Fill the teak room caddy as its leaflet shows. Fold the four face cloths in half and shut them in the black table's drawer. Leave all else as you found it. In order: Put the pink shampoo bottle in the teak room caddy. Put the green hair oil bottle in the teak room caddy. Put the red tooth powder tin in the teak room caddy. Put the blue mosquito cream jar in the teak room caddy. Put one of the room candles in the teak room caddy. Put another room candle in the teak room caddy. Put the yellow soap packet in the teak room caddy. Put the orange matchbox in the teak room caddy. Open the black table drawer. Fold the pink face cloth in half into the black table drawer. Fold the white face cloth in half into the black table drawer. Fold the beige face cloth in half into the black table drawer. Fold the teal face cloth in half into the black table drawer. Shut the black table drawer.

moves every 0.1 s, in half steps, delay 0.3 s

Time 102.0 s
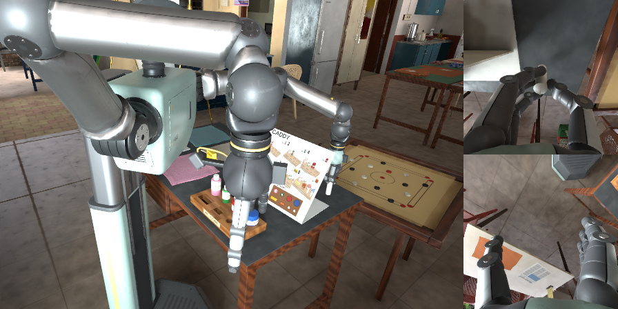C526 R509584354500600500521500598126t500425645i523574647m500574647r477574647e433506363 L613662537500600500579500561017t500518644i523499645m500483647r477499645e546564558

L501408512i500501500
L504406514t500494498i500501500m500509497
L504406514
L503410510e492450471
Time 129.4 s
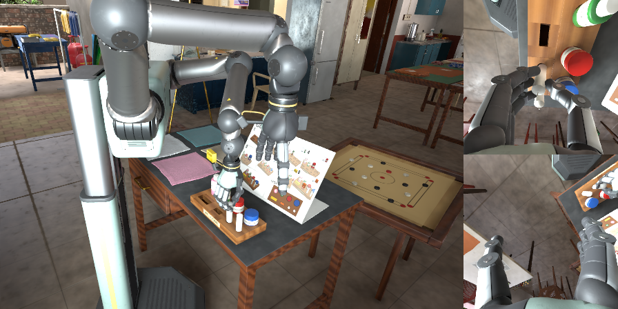C526 R529585407500600500488500599126t500425645i523574647m500574647r477574647e454506391 L504661479499600500579501561016t500516645i523490645m500482648r477489645e508551543

L496498501
hold
L496502501
L496506501
L496506501
L499506502
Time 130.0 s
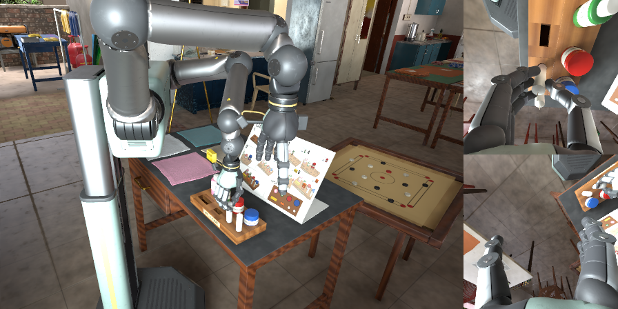C526 R529584407500600500488500599126t500425645i523574647m500574647r477574647e454506391 L504662479499600500579501561016t500516645i523490645m500482648r477489645e508551543

L499508502
L499508502
L499508502
L499508502
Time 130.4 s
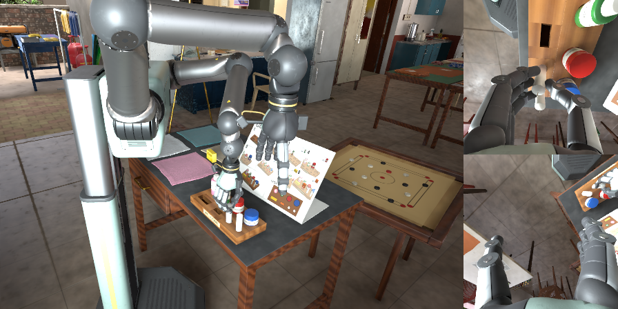C526 R529584407500600500488500599126t500425645i523574647m500574647r477574647e454506391 L504663479499600500579501561016t500516645i523490645m500482648r477489645e508552543

L498508501
L498506501
L496506501m500513495
L496506501
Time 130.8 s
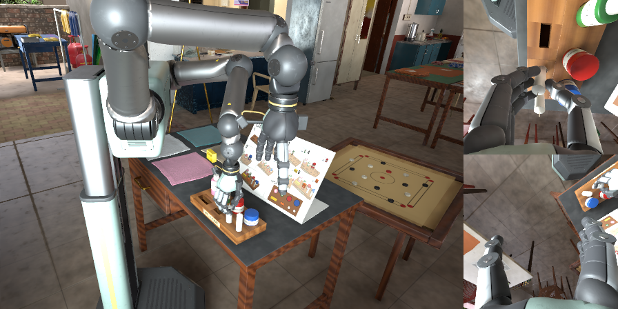C526 R529584407500600500488500599126t500425645i523574647m500574647r477574647e454506391 L504665479499600500579501561016t500516645i523490645m500482648r477489645e509553542

L499498502
hold
hold
hold
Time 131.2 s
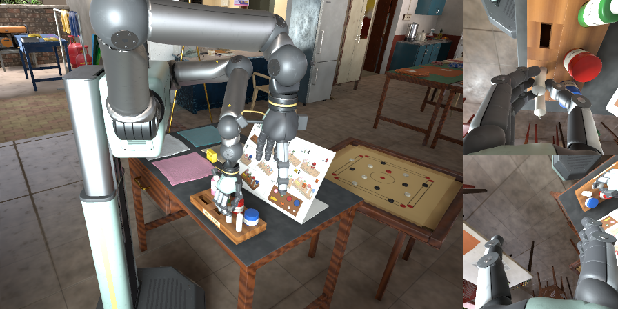C526 R529584407500600500488500599126t500425645i523574647m500574647r477574647e454506391 L504666479499600500579501561016t500516645i523490645m500482647r477489645e509554542

hold
hold
Lt500495498m500510497
Lt500498499m500503499
Lt500501500m500499500
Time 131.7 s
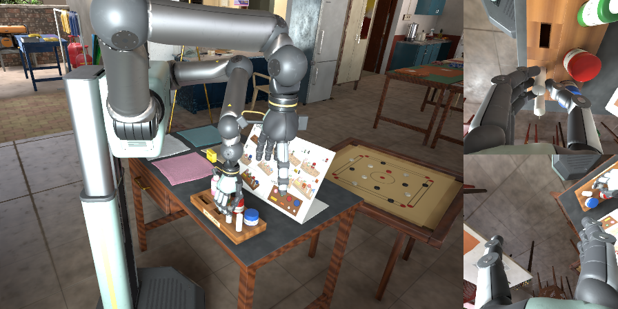C526 R529584407500600500488500599126t500425645i523574647m500574647r477574647e454506391 L504666479499600500579501561016t500516645i523490645m500482647r477489645e509554542

Li500499500r500499500
Lt500501500i500498500r500498500
Lt500501500m500499500
Lt500503500i500496500m500497500r500496500
Lt500508500i500491501m500494500r500492501
Lt500510500i500487501m500492499r500488501
L496498501i500489501m500495499r500490501
Lt500504500m500499499
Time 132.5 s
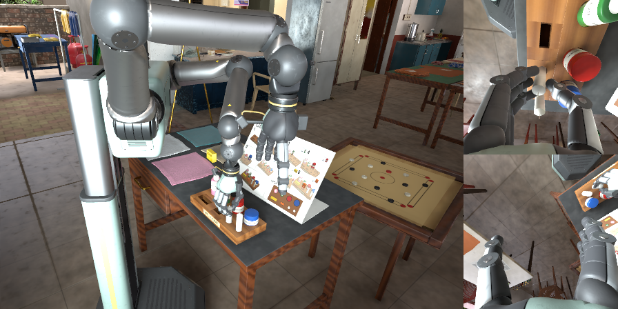C526 R529584407500600500488500599126t500425645i523574647m500574647r477574647e454506391 L504666479499600500579501561021t500518645i523488645m500479648r477487645e509554542

Lr500497501
hold
hold
L499472502t500504500i500496500m500497500r500496500
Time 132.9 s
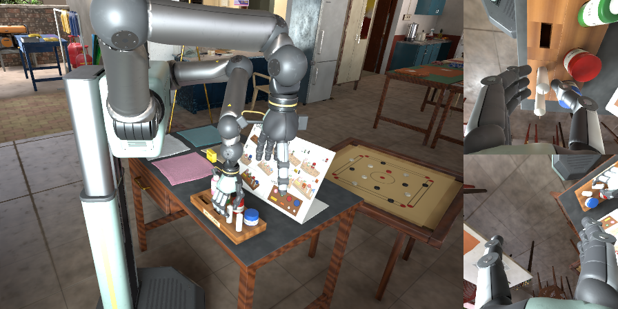C526 R529584407500600500488500599126t500425645i523574647m500574647r477574647e454506391 L504666479499600500579501561036t500527645i523476646m500473647r477476646e509554542

L499444502t500507500i500492500m500494500r500493500
L498432507500498500500t500510500i500490500m500491500r500490500
L495430514500494500500t500511500i500489500m500489500r500489500
L495438545502488499500t500512500i500489500m500488500r500488500
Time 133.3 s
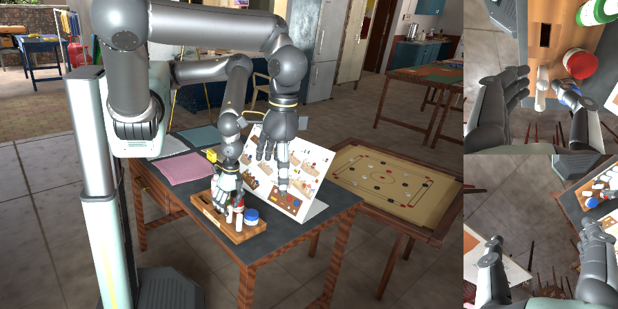C526 R529585407500600500488500599126t500425645i523574647m500574647r477574647e454506391 L504662478499600499579501561039t500529645i523473646m500472646r477473647e509553543

L495450576502484499500t500513500i500488500m500488500r500488500e498462571
L495468592500480500500t500513500i500488500m500488500r500488500e500472587
L494482597500478500500t500511500i500490500m500490500r500490500
L494494595500476500500
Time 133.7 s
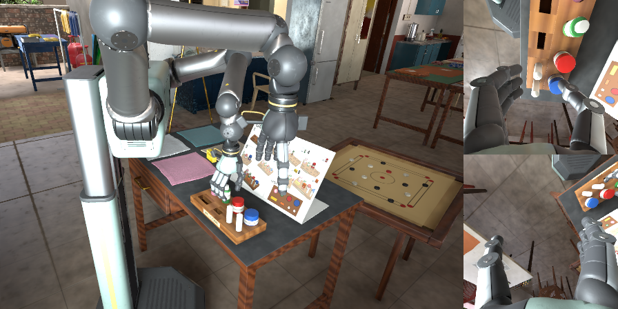C526 R529585406500600501488499599126t500425645i523574647m500574647r477574647e454506391 L504648487500600500574500567067t500543645i523458646m500458647r477458647e507542554

L493498591502474499500
L492500589502474499500
L495500590500474500500e481498586
L493502593500474500500
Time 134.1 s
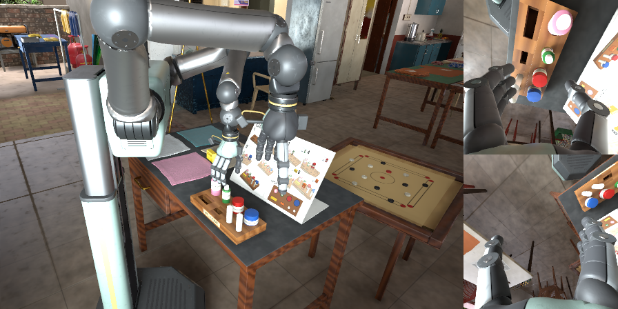C526 R529584407500600500488500599126t500425645i523574647m500574647r477574647e454506391 L503645508500600500561500580086t500553645i523449646m500448647r477448647e507541574

L492502595500474500500
L492502595500472500500
L491502591500472500500
L491502591502474499500e455506582
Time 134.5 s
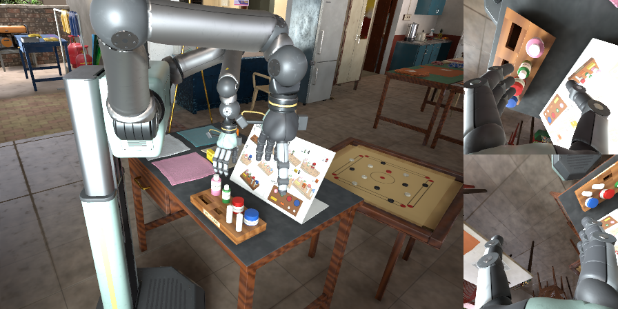C526 R529584407500600501488500599126t500425645i523574647m500574647r477574647e454506391 L502646525500600500546500589087t500553645i523448646m500448647r477448647e503540589

L489502592502474501500e448502580
L487504592501472502500e440508580
L484506591500470500500
L484508591500468500500
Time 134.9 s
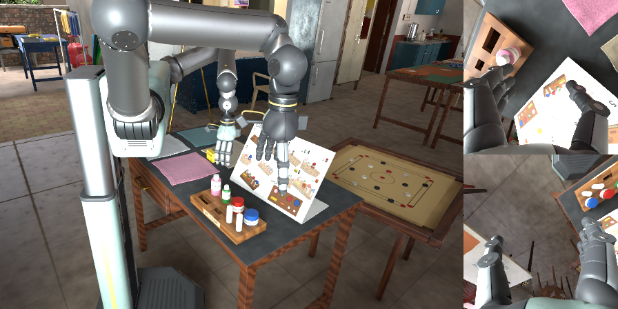C526 R529584407500600500488500599126t500425645i523574647m500574647r477574647e454506391 L500646545500600500527500596087t500553645i523448646m500448647r477448647e495542609

L484512591500468500500
L482516591502468499500
L482516589502470499500
L480518588502470499500e415532553
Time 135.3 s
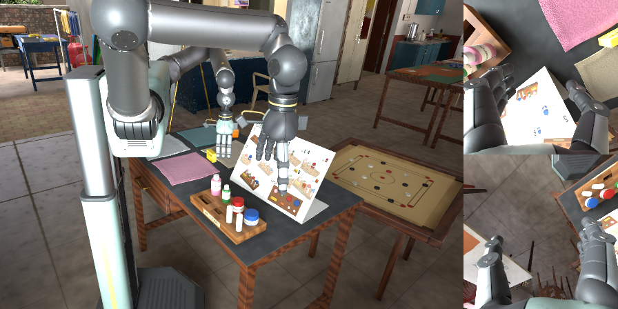C526 R529584407500600500488500599126t500425645i523574647m500574647r477574647e454506391 L497649567500600500501500600087t500553645i523448646m500448647r477448647e475548632

L477520587502468499500e415536545
L474522583500468500500e413542537
L472524582500470500500e408546534
L469528578500474500500e410548526
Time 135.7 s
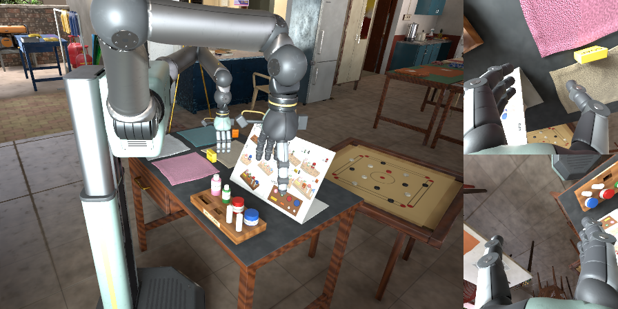C526 R529584407500600500488500599126t500425645i523574647m500574647r477574647e454506391 L493653587500600500477500597087t500553645i523448646m500448647r477448647e456556644

L466530575502476499500e412552519
L466532567502480499500e421550512
L468532558502482499500e431542504
L472526544502486499500
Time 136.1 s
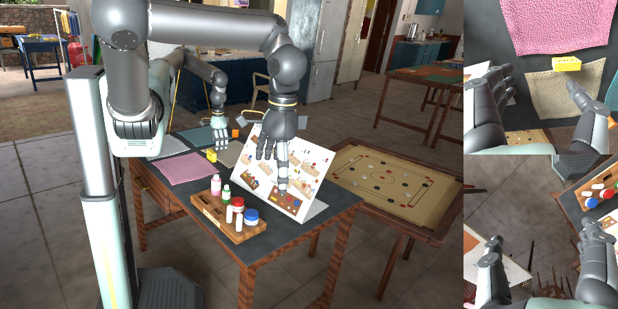C526 R529584407500600500488500599126t500425645i523574647m500574647r477574647e454506391 L487659604500600500458500591087t500553645i523448646m500448647r477448647e435567650

L479518530502492499500
L488508516500496500500
hold
hold
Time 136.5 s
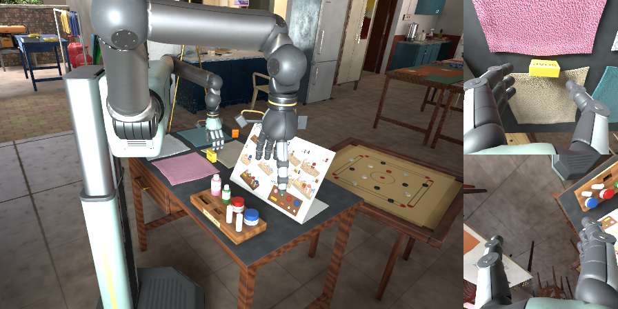C526 R529584407500600500488500599126t500425645i523574647m500574647r477574647e454506391 L481665614500600500448500586087t500553645i523448646m500448647r477448647e422574651

hold
hold
hold
L499498496
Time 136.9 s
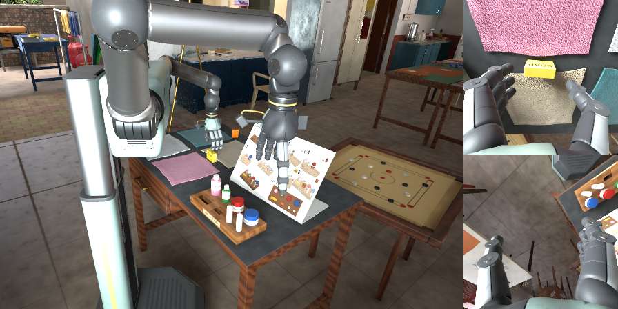C526 R529584407500600500488500599126t500425645i523574647m500574647r477574647e454506391 L481665615500600500448500585087t500553645i523448646m500448647r477448647e421575651

hold
L499500496
hold
hold
L498508501
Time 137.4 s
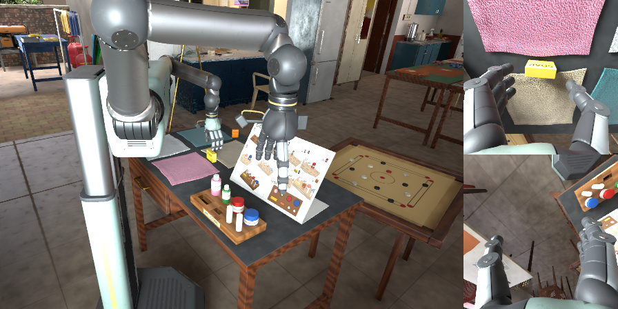C526 R529584407500600500488500599126t500425645i523574647m500574647r477574647e454506391 L481665614500600500448500585087t500553645i523448646m500448647r477448647e421575651

L498518501
L498526499
L496532499
L496534501502500499500
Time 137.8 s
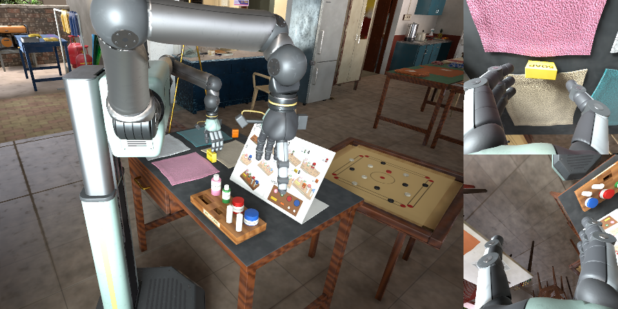C526 R529584407500600500488500599126t500425645i523574647m500574647r477574647e454506391 L481668614500600500448500585087t500553645i523448646m500448647r477448647e422575651

L498530499
L498522499
L498514499
L498506501500500500500
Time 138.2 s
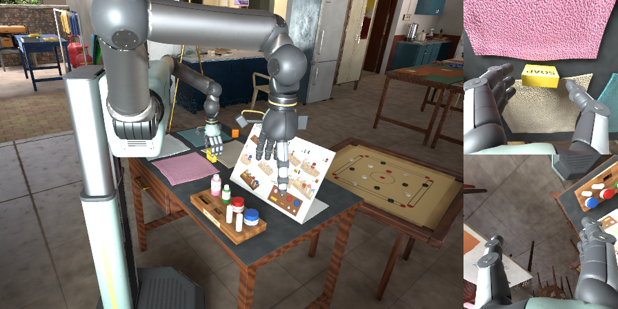C526 R529584407500600500488500599126t500425645i523574647m500574647r477574647e454506391 L480674614500600501448499585087t500553645i523448646m500448647r477448647e424574651

hold
L498500499
hold
Lt500496500i500502500m500502500r500501500
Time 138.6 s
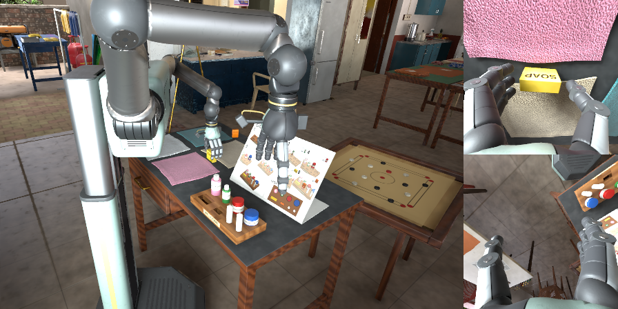C526 R529584407500600500488500599126t500425645i523574647m500574647r477574647e454506391 L480677614500600501448499585087t500553645i523448646m500448647r477448647e425574651

Lt500493500i500506500m500505500r500504500
hold
Lt500497500i500506500m500505500r500504500
Li500505500m500505500r500504500
Li500505500m500505500r500504500
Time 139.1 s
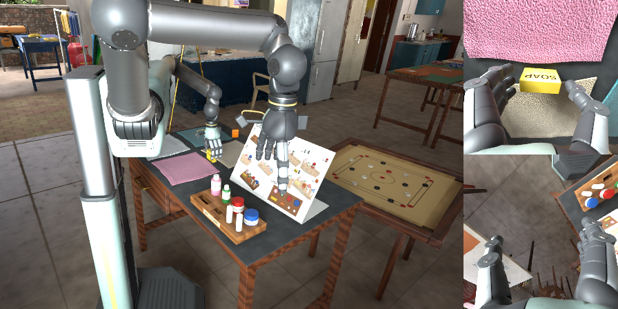C526 R529584407500600500488500599126t500425645i523574647m500574647r477574647e454506391 L480677614500600501448499585083t500550645i523450646m500450647r477449647e425574651

Lt500498500i500505500m500505500r500505500
Lt500497500i500505500m500505500r500505500
Lt500496500i500505500m500505500r500505500
Li500505500m500505500r500505500
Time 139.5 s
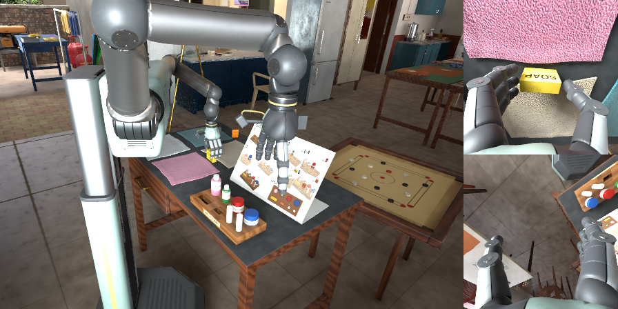C526 R529584407500600500488500599126t500425645i523574647m500574647r477574647e454506391 L480677614500600501448499585074t500548645i523457646m500456647r477454647e425574651

Lt500496500i500505500m500499500r500505500
Lt500496500i500505500m500498500r500505500
Lt500496500i500505500r500505500
Lt500495500i500505500r500505500
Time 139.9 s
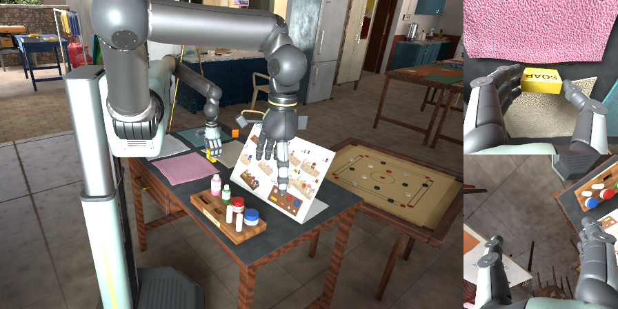C526 R529584407500600500488500599126t500425645i523574647m500574647r477574647e454506391 L480677614500600501448499585065t500545645i523464646m500461647r477460647e425574651

Lt500500499i500505500r500505500
Lt500501500i500505500r500505500
Li500505500r500505500
Li500505500r500506500
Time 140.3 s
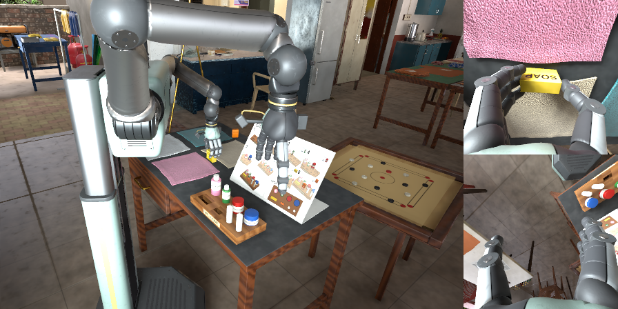C526 R529584407500600500488500599126t500425645i523574647m500574647r477574647e454506391 L480677614500600501448499585064t500541645i523468646m500459647r477465647e425574651

Li500505500r500506500
Li500505500r500506500
Li500505500r500506500
Li500505500r500506500
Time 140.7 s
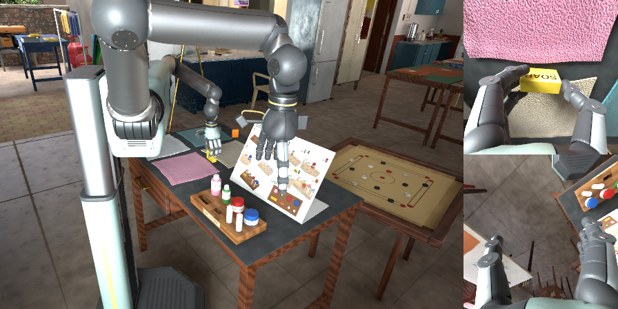C526 R529584407500600500488500599126t500425645i523574647m500574647r477574647e454506391 L480677614500600501448499585066t500542645i523474646m500459647r477471647e425574651

Li500505500r500506500
Li500505500r500506500
Li500505500r500506500
Li500505500r500506500
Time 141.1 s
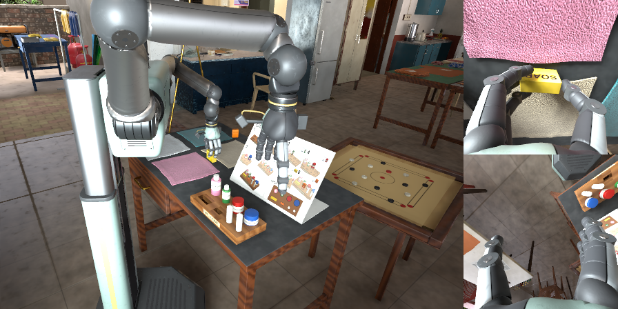C526 R529584407500600500488500599126t500425645i523574647m500574647r477574647e454506391 L480677614500600501448499585066t500543645i523481646m500459647r477479647e425574651

Li500505500r500506500
Li500505500r500506500
Li500505500r500506500
Li500505500r500506500
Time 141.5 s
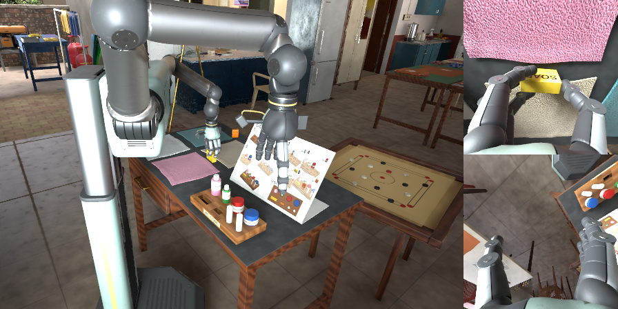C526 R529584407500600500488500599126t500425645i523574647m500574647r477574647e454506391 L480677614500600501448499585066t500543645i523486646m500459647r477486647e425574651

Li500505500r500505500
Lt500498500i500501500m500501500r500502499
Lt500494499i500501499m500503500r500502498
Lt500497500i500502500r500501500
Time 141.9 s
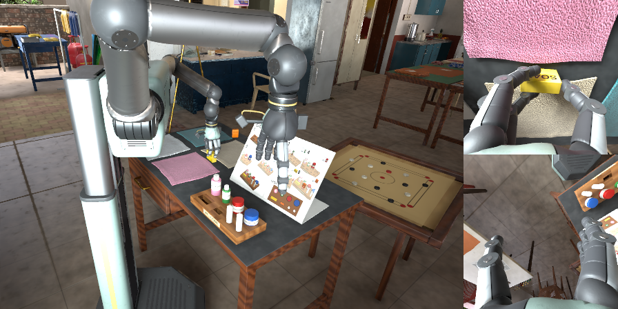C526 R529584407500600500488500599126t500425645i523574647m500574647r477574647e454506391 L480677614500600501448499585066t500543645i523492647m500459647r477493647e425574651

Lt500499500i500499500m500501500r500499500
Lt500497500i500501500m500502500r500501500
Lt500493499i500502499m500504500r500503499
hold
Li500503499m500505499
Lt500494499m500507499r500502499
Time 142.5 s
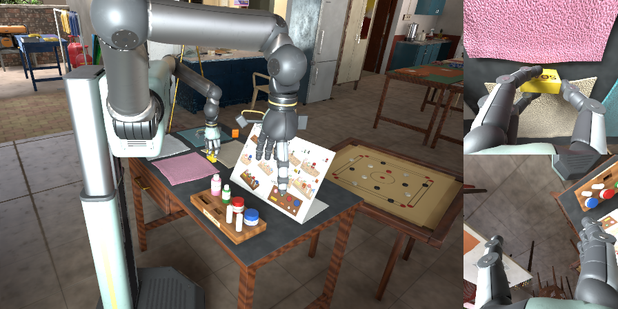C526 R529584407500600500488500599126t500425645i523574647m500574647r477574647e454506391 L480677614500600501448499585063t500540645i523494646m500459647r477496646e425574651

hold
Li500501500
Li500501500r500501500
L499494498
L499472498
L501450498
L504440491
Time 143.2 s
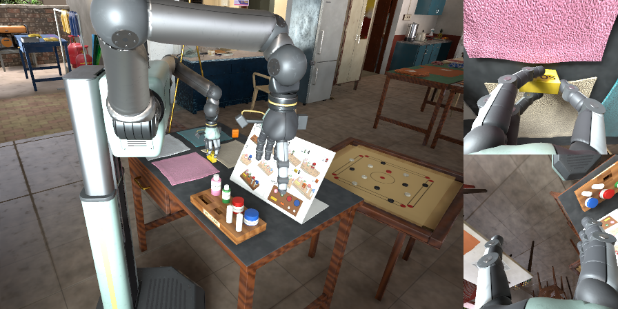C526 R529584407500600500488500599126t500425645i523574647m500574647r477574647e454506391 L480677614500600501448499585062t500538645i523498645m500459647r477499645e425574651

L509440479
L519448456
L530456432498498501500e580470498
L534464417e597464491
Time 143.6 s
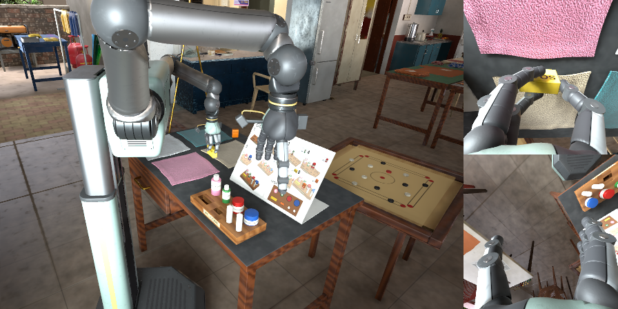C526 R529584407500600500488500599126t500425645i523574647m500574647r477574647e454506391 L481668613500600501448499585062t500538645i523498645m500459647r477500645e423574651

L534468408e609458482
L531466411499498498500
L523464415
L518464417498496501500e591450460
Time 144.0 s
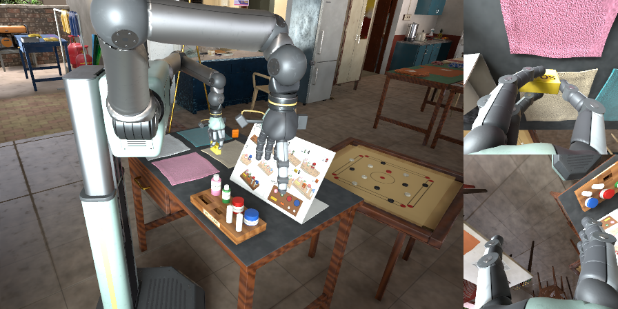C526 R529584407500600500488500599126t500425645i523574647m500574647r477574647e454506391 L487659600500600500447500585062t500538645i523498645m500459647r477500645e438568650

L516464417e588440450
L513462416500498500500e585444445
L509464415500496500500e578456442
L506468414e573460438
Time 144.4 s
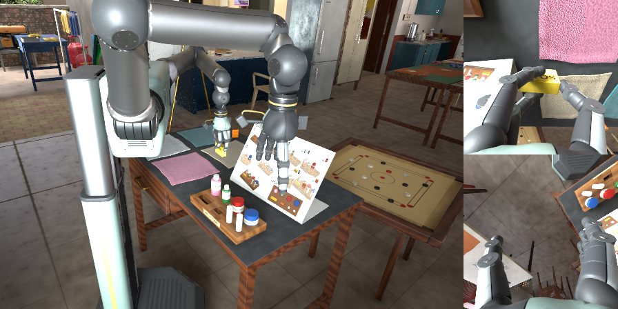C526 R529584407500600500488500599126t500425645i523574647m500574647r477574647e454506391 L493650579500600500445500584062t500538645i523498645m500459647r477500645e465554639

L501474415498498501500e567466433
L493482417498496501500
L486488421
L479494419
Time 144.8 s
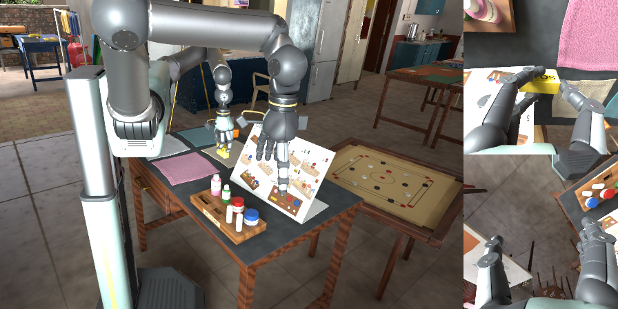C526 R529584407500600500488500599126t500425645i523574647m500574647r477574647e454506391 L495644563500600501444499583062t500538645i523498645m500459647r477500645e478547629

L471496414498498499500
L467498412498496499500e552486406
L464498410e547486397
L463498415500498500500e542494398
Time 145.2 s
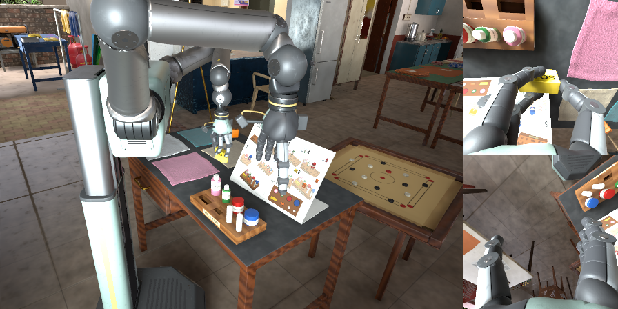C526 R529584407500600500488500599126t500425645i523574647m500574647r477574647e454506391 L493641545500600501442499582062t500538645i523498645m500459647r477500645e492542612

L463502423e533500405
L466510434498498501500e524506417
L471524445498498501500e522516426
L477552459
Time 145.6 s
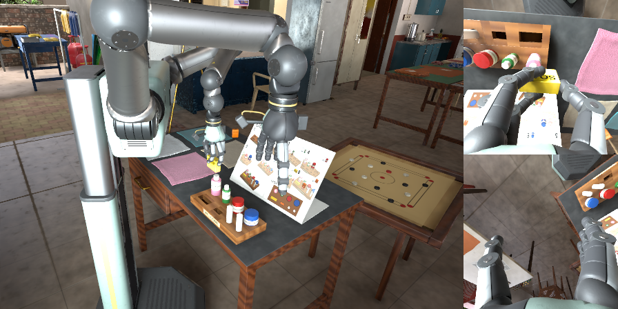C526 R529585407500600500488500599126t500425645i523574647m500574647r477574647e454506391 L486641526500600501441500580062t500538645i523498645m500459647r477500645e503540590

L482578472
L491582488
L498572499
L501552504e510554497
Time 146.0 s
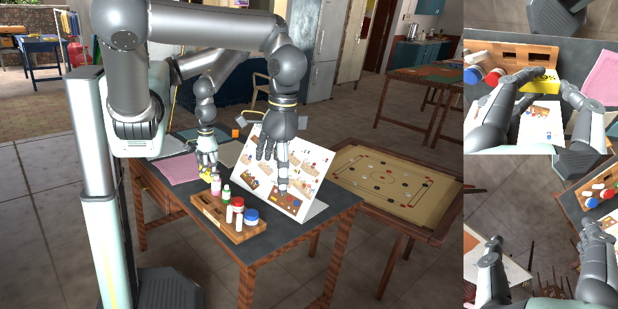C526 R529584407500600500488500599126t500425645i523574647m500574647r477574647e454506391 L480648513500600501440500580062t500538645i523498645m500459647r477500645e508544572

L500536506e505542503
L497520505
hold
hold
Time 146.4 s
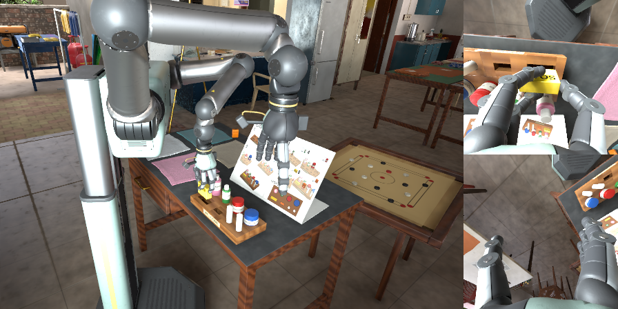C526 R529585407500600500488500599126t500425645i523574647m500574647r477574647e454506391 L479663511500600500440500580062t500538645i523498645m500459647r477500645e512557567

hold
hold
hold
L499498504
hold
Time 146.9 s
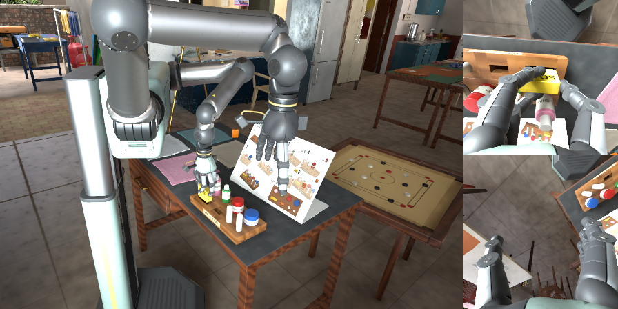C526 R529584407500600500488500599126t500425645i523574647m500574647r477574647e454506391 L479666511500600500440500580062t500538645i523498645m500459647r477500645e512560567

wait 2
L497500503
L497502503
L497506503
L499508502
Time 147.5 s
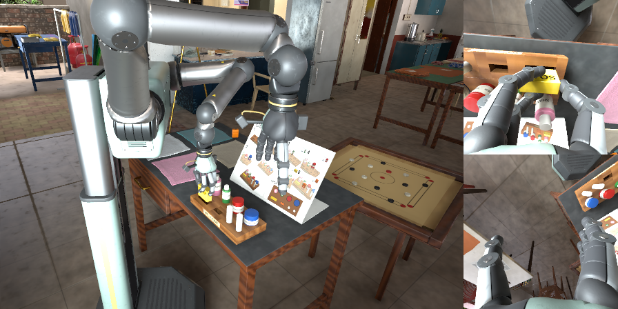C526 R529584407500600500488500599126t500425645i523574647m500574647r477574647e454506391 L479666512500600500440500580062t500538645i523498645m500459647r477500645e512560567

L499508502
L499506502
L498506501
L498508501
